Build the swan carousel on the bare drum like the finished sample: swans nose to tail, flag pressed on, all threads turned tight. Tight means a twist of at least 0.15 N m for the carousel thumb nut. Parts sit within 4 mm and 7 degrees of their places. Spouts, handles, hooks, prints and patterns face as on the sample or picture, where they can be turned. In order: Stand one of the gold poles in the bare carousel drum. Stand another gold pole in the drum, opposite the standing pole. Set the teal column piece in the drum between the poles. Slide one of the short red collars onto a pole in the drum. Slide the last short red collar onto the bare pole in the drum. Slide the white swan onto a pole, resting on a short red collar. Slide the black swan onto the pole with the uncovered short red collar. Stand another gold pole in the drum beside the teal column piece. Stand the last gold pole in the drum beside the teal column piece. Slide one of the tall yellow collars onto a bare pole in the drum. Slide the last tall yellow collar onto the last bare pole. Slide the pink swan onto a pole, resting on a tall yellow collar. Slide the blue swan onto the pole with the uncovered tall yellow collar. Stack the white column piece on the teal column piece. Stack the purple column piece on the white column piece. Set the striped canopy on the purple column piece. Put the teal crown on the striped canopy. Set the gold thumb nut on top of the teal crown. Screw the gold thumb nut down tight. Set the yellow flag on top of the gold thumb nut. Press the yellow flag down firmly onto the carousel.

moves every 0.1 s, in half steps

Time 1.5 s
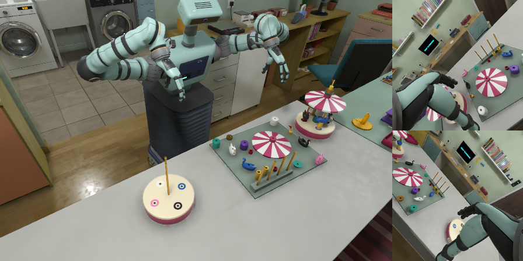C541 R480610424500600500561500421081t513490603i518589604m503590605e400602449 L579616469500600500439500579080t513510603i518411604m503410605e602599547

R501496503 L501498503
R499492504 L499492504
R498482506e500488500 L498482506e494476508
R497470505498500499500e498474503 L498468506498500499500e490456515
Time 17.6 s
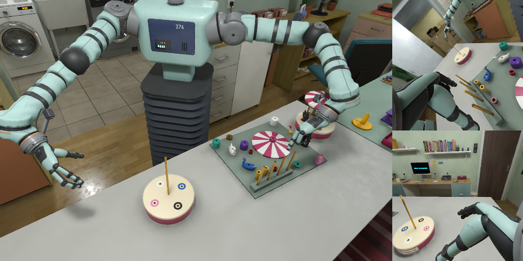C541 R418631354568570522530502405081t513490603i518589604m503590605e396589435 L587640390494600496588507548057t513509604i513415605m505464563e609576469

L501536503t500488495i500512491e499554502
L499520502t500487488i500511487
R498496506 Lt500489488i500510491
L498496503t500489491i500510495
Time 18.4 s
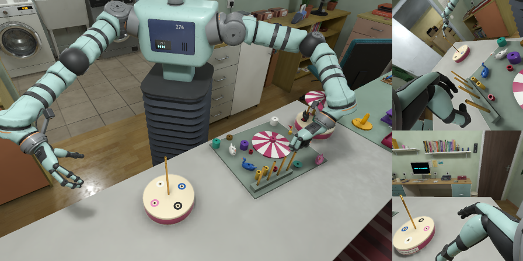C541 R418631354568570523530502405081t513490603i518589604m503590605e395590436 L587645390494600496588507548015t514481591i514443592m505464563e608583470

L498500503t499503500i500502499m500500499e498516499
L498500503i500503500e497520501
Re504496498 L499500502t500501500e498518499
L499500502i500501500
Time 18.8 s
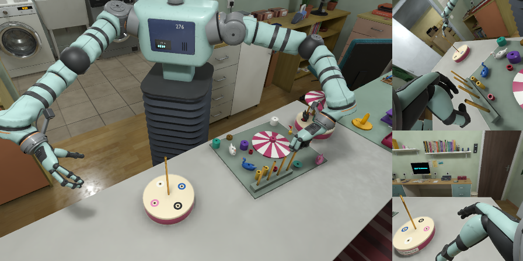C541 R418631354567570523530502405081t513490603i518589604m503590605e396589435 L587646389494600496588507548015t513482591i514445592m505464562e608586470

L498500503500502500500t501496500
L498500503t501496500
L498502503t500499499i500502499
Lt500497499i501504499m500500498
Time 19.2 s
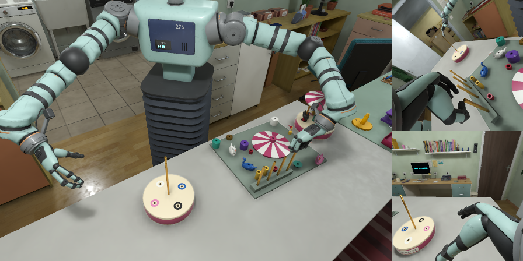C541 R418631354568570523530502405081t513490603i518589604m503590605e396589436 L587647389494600497588507547010t514477591i515446592m505464562e608587470

L499500502t500500499i500501500m500500501
L499500502t500498500i500502500m500499500
L498500503i499498501m500500502
L498502503
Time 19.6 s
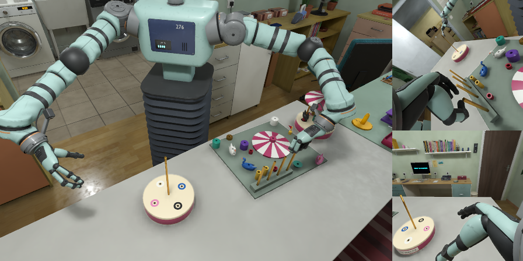C541 R418631354568570523530502405081t513490603i518589604m503590605e396589436 L587648389494600497588507547007t514476590i515447591m505464562e608587470

L498502503m500500501
L498500503
L499500502
L499504502
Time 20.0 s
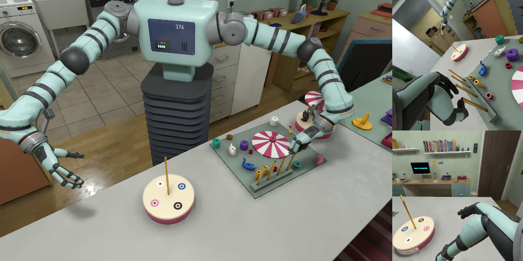C541 R418631354568570523530502405081t513490603i518589604m503590605e396589436 L587649389494600496588507547008t514475590i514446592m505464563e608588470

L498508503t500498501i500503500
L498514503t501496501i501506500
L498518503
L499512502t500497500i501506500
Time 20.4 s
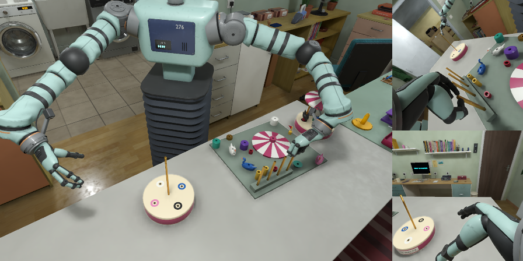C541 R418631354568570523530502405081t513490603i518589604m503590605e396589436 L587653389493600497588507547003t515472591i515450592m505464563e607591469

L499502502i501506500
Lt500498499i501506499
Lt500497500
Lt500499499i500502499m500500499
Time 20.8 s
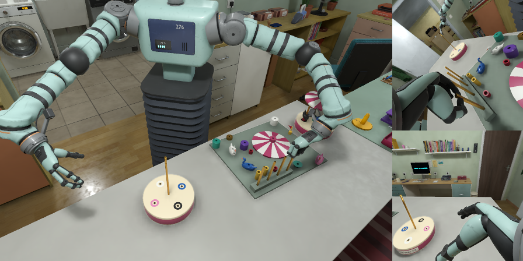C541 R418631354568570523530502405081t513490603i518589604m503590605e396589436 L587654389494600497588507547000t515471591i516455592m505464563e607592469

Lt500497498i500503498m500500498
L498494503m500500497
L498482503t501495498i501505498
L498466503m500500497
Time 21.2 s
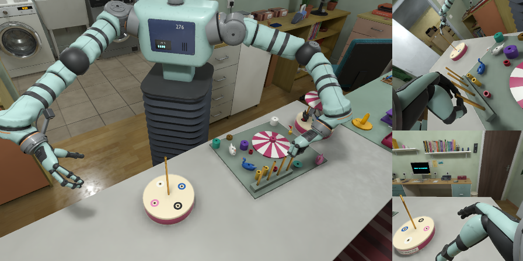C541 R418631353568570523530502405081t513490603i518589604m503590605e396589436 L587652389494600496588507547000t515470590i516455592m505464560e607591469

L498444503
L491432503m500500497
L464448503499498502500
L437472504
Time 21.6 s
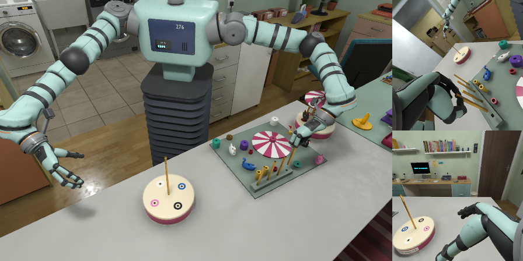C541 R418631354568570523530502405081t513490603i518589604m503590605e396589436 L583641389493600496588508548000t515470590i516456592m505464557e609583471

L414486502498496499500i500504497m500500498e499480490
L399494499e495486482
L393496498499496502500
L392496495499496502500t501496498m500499499
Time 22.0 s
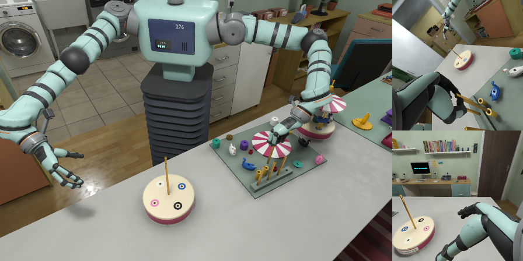C541 R418631354568570522530502405081t513490603i518589604m503590605e396589435 L563640389494600496586507550000t515470590i516456592m505464555e608580467

L396496490499496502500
L396496486499496502500
L398496480497494501500
L399496475
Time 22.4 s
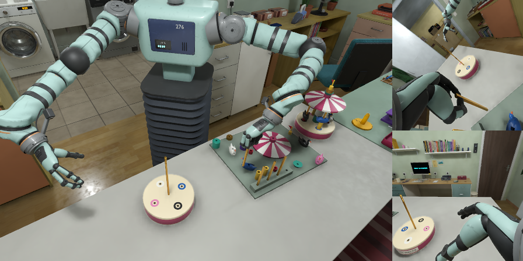C541 R418631353567570522530502405081t513490603i518589604m503590605e396589435 L541640385494600495584508553000t515470590i516456592m505463554e604585457

L403496468498496499500
L406494463498496499500
L408494457499496502500
L410496454499494502500
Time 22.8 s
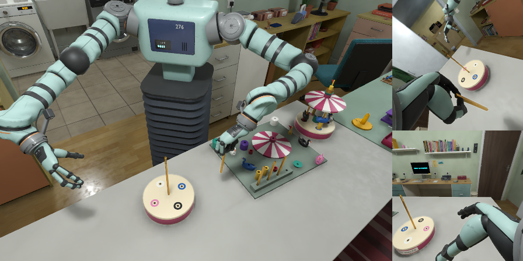C541 R418631353567570522530502405081t513490603i518589604m503590605e396589435 L520640376495600494583507555000t515470590i516456592m505463554e593594442

L412496448
L415496443498496499500
L417496437498494499500
L418496435497494501500
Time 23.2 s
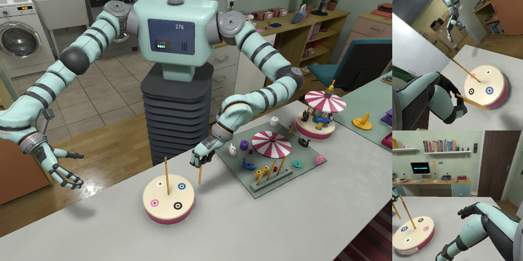C541 R418631353567570522530502405081t513490603i518589604m503590605e396589435 L501640363496600494581507559000t515470590i516456592m505463554e576600427

L423496436497496501500
L432500440497496501500
L455508460
L477516480498498499500
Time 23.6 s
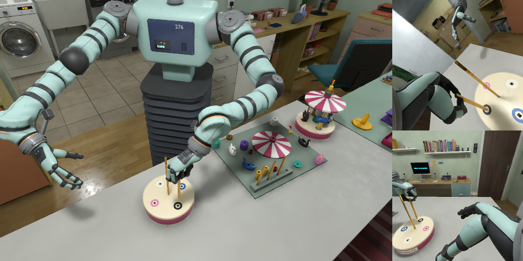C541 R418632353568570523530502405081t513490603i518589604m503590605e396589435 L486641350495600493579508560000t515470590i516456592m505463554e559601419

L493512493
L500504500
hold
hold
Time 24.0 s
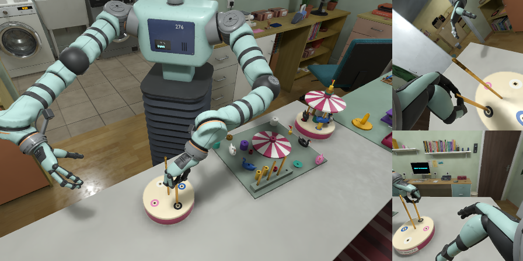C541 R418631353568570522530502405081t513490603i518589604m503590605e396589435 L485643349496600493579507561000t515470590i516456592m505463554e557602418

hold
hold
L502496501
hold
hold
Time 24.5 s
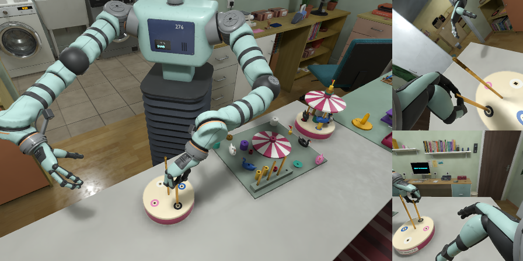C541 R418631353568570523530502405081t513490603i518589604m503590605e396589435 L486643349496600493579507561000t515470590i516456592m505463554e557602418

hold
L502504501498502499500
L503510499498506499500
L502512501
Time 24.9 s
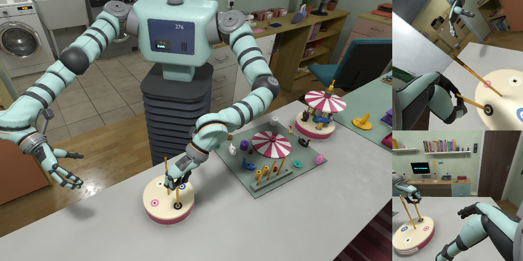C541 R418631353568570523530502405081t513490603i518589604m503590605e396589435 L486644348496600492581507559000t515470590i516456592m505463554e556602418

L501514503
L501518503
L501518503
L501510503
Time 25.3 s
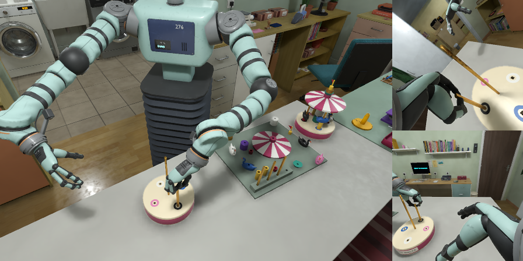C541 R418631353568570523530502405081t513490603i518589604m503590605e396589435 L486649348496600493581507559000t515470590i516456592m505463554e556604419

L501502503
hold
L501498503
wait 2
Lt500497499i501503499
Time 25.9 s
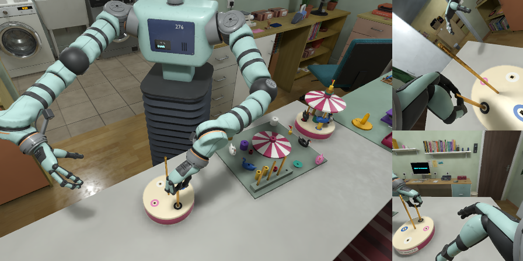C541 R418631353568570523530502405081t513490603i518589604m503590605e396589435 L486649348496600492581507559000t515470590i516456592m505463554e556605419

L501498503t500499500i500501500
Lt500501500i500499500
Lt500502500
Li500498499
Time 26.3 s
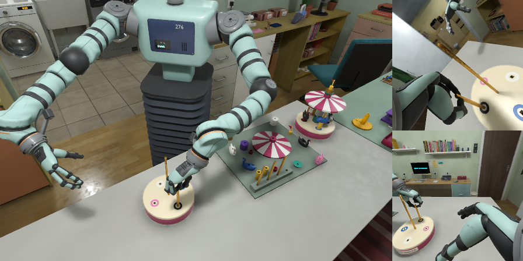C541 R418631353568570523530502405081t513490603i518589604m503590605e396589435 L486650348496600492581507559001t515472591i516454592m505463554e556605419

Lt500503500i499497500
Lt500506500i499493500m500500501
Lt500505500i499492500m500500502
L501494503t500502500m500502504
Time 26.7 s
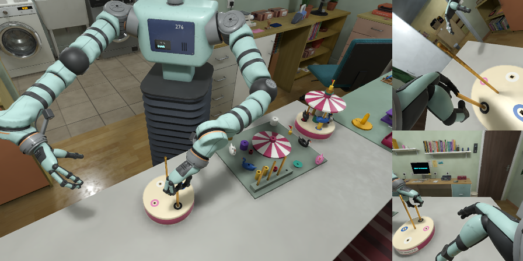C541 R418631353568570523530502405081t513490603i518589604m503590605e396589435 L486650348496600492581507559009t515477591i515447592m505463556e556605419

Lt500499500m500501506
Lm500500505
Lm500499504
hold
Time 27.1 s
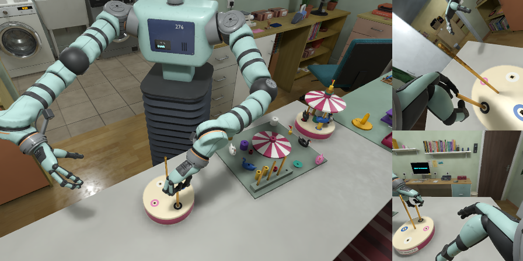C541 R418631353568570523530502405081t513490603i518589604m503590605e396589435 L486649348496600492581507559009t515476591i515445592m505463561e556605419

hold
L498484503
L499472504
L501472503
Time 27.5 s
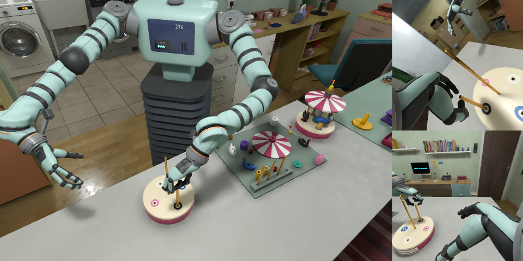C541 R418631353568570523530502405081t513490603i518589604m503590605e396589435 L486646348496600492581507559009t515476591i515445592m505463562e556603419

L505476503
L519486511
L538494518500502500500
L566496528
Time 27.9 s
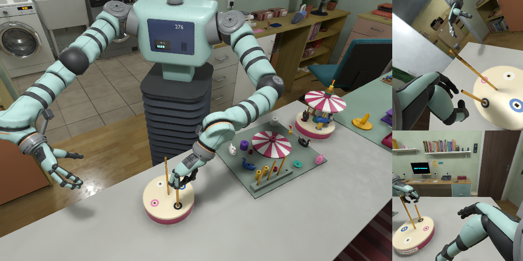C541 R418631353568570523530502405081t513490603i518589604m503590605e396589435 L492644351496600492581507558009t515476591i515445592m505463562e561602420

L586496534502504501500
L595498538
L597498539502504501500
L596498540
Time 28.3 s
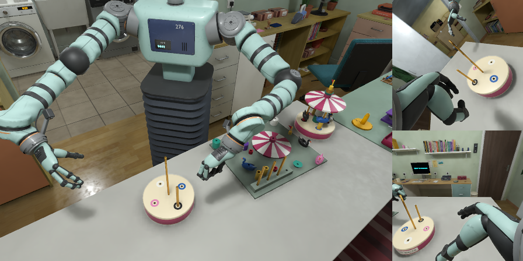C541 R418631353568570523530502405081t513490603i518589604m503590605e396589435 L513644359495600493583508556009t515476591i515445592m505463562e578601430

L594498539503504499500
L595498538503504499500
L597498539502504501500
L597496539502504501500
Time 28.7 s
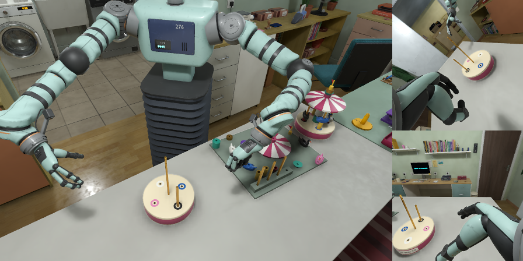C541 R418631353568570523530502405081t513490603i518589604m503590605e396589435 L534644367495600494584508554009t515476591i515445592m505463562e592597442

L595496538502504501500
L594498539
L594498539503504499500
L594498539
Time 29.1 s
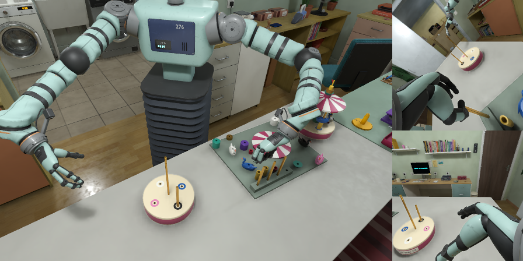C541 R418631353568570523530502405081t513490603i518589604m503590605e396589435 L555644375494600495585508551009t515476591i515445592m505463562e601592454

L592498538500504500500
L589496536500504500500
L581498533
L556500524503502499500
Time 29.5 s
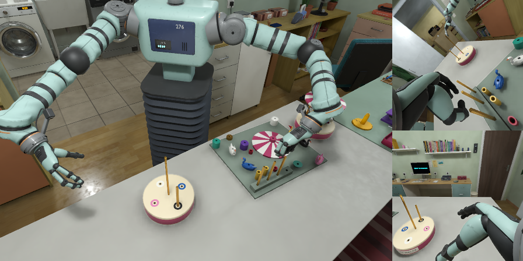C541 R418631354568570523530502405081t513490603i518589604m503590605e396589435 L574644383493600495586508550009t515476591i515445592m505463562e606588464

L529502515
L512502508
hold
hold
hold
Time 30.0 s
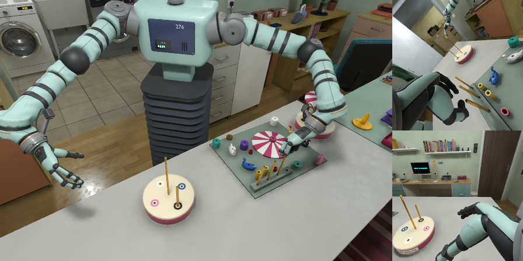C541 R418631353568570523530502405081t513490603i518589604m503590605e396589435 L577645384494600496587508549009t515476591i515445592m505463562e607588466

hold
L498496503
L496496502
hold
L498496503
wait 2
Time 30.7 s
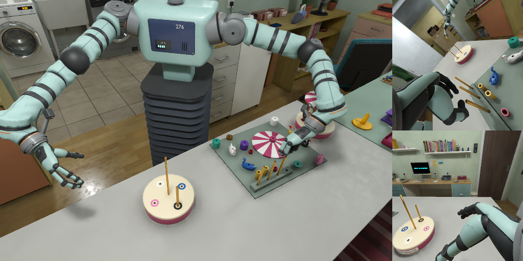C541 R418631353568570523530502405081t513490603i518589604m503590605e396589435 L576645384494600496587508549009t515476591i515445592m505463562e607588466

L498502503
L498512503500502500500
L499522502
L499530502t500498500i500503500
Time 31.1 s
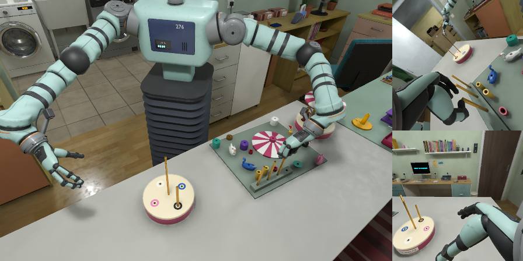C541 R418631354568570523530502405081t513490603i518589604m503590605e396589435 L576649384493600496587508548009t515476591i515445592m505463562e606590465

L498526503t500496500i501505500
L498518503t500496500i501505500
L498508503i501506500
Lt500498500i500505500
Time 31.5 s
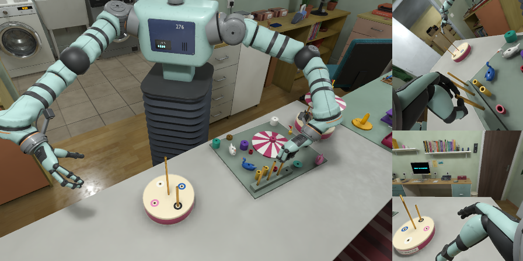C541 R418631353568570523530502405081t513490603i518589604m503590605e396589435 L576653384493600496587508548002t515472591i516451592m505463562e605594465

L498498503i500505500
Lt500498500i501505499
Lt500496500i501505499
Lt500499499i500502499
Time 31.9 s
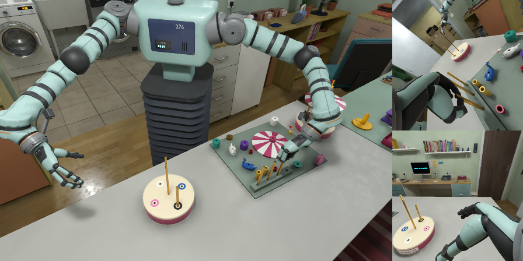C541 R418631354568570523530502405081t513490603i518589604m503590605e396589435 L576653384493600496587508548000t515471591i516455592m505463562e605594465

L499494502t500497498i500503498m500500497
L499482502
L498466503t501495498i501505498
L497444505m500500497
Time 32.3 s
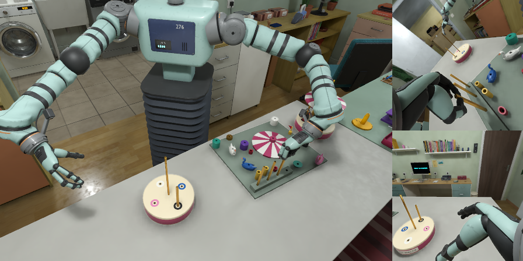C541 R418631353568570523530502405081t513490603i518589604m503590605e396589435 L576649384494600496587507548000t515470590i516455592m505463559e606591465

L491432506
L466446511m500500497
L441470516499498502500
L421488521497496501500e503478499
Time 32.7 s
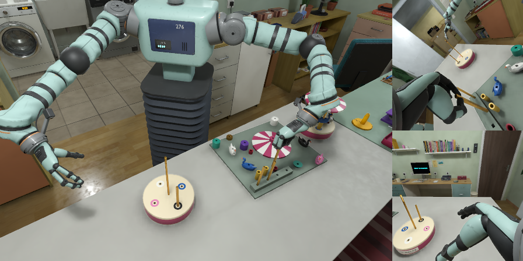C541 R418631354568570523530502405081t513490603i518589604m503590605e396589435 L567640386494600496587508549000t515470591i516456592m505463556e607584467

L403494526498496499500m500500498
L394496525500496500500
L395496521499496502500
L395496516499496502500
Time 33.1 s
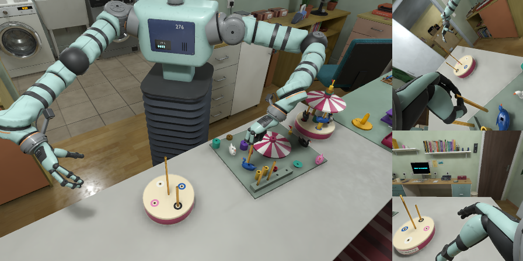C541 R418631354568570523530502405081t513490603i518589604m503590605e396589436 L545640390495600495585507552000t515470591i516456592m505463555e607581463

L396496512499496502500
L397496506499496502500
L398496501500496500500
L400496495500496500500
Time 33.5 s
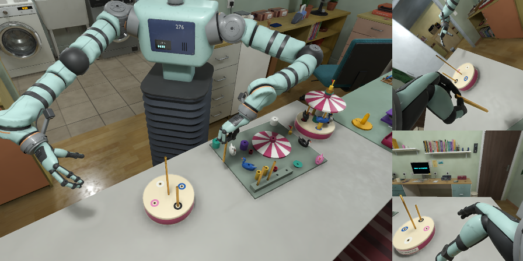C541 R418631353567570523530502405081t513490603i518589604m503590605e396589436 L522640390495600495583507555000t515470591i516456592m505463555e601589453

L401496489497496501500
L401496482497496501500
L402496477500496500500
L404496471500496500500
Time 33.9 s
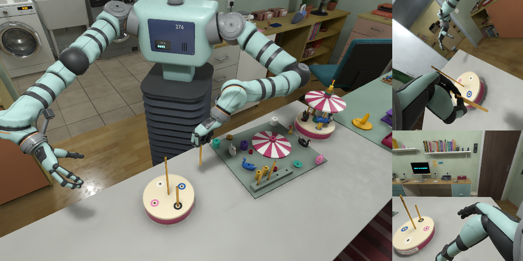C541 R418631353567570522530502405081t513490603i518589604m503590605e396589436 L501640385495600494582507557000t515470591i516456592m505463555e588600438

L403496466497496501500
L405496462497494501500
L407496459
L411496457500496500500
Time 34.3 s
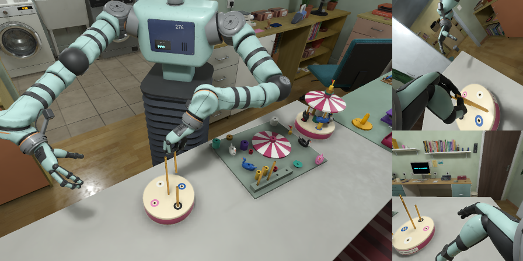C541 R418631353568570522530502405081t513490603i518589604m503590605e396589436 L480640376496600493580507560000t515470591i516456592m505463555e569605425

L420498458498496499500
L445508470497496501500
L471518485
L489512495
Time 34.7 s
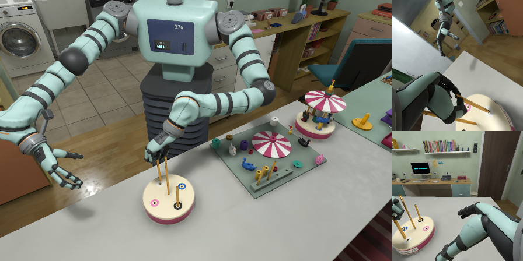C541 R418631353568570523530502405081t513490603i518589604m503590605e396589436 L469642370496600493579507561000t515470591i516456592m505463555e555607420

hold
hold
hold
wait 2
L503498502
